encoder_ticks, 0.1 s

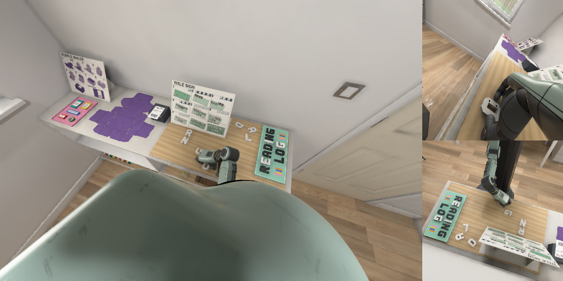R joints -31 -7 113 35 -94 -67, 313 280 15, 0 0 -100, -24 97 0, 24, tips 22 26 129, 22 86 131, 8 53 89, -13 48 79. Torso joints 697. Base. Head 41 58. Camera 82 45 843, 40 34 -85, 65 -76 0
1700,1970,3339,2448,982,1289,24,22,26,129,22,86,131,8,53,89,-13,48,79,697,0,0,2048,2510,2712

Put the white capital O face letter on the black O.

1700,1970,3337,2448,984,1287,11,22,35,129,23,79,131,8,53,90,-13,48,79,697,0,0,2048,2509,2712
